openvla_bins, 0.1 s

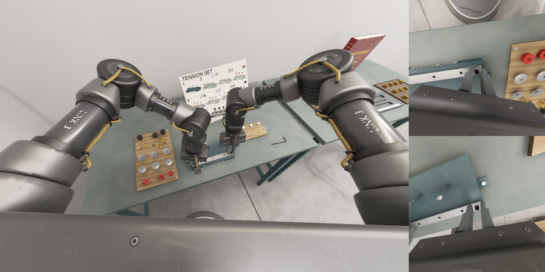R 135 78 691, 6 74 67, 98 -18 11, 18. L -50 129 655, -8 55 83, -100 -8 -4, 17. Base. Camera 647, 0 -59 -81

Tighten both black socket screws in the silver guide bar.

127 128 128 126 100 94 41 128 128 128 129 103 93 40 128 128 128
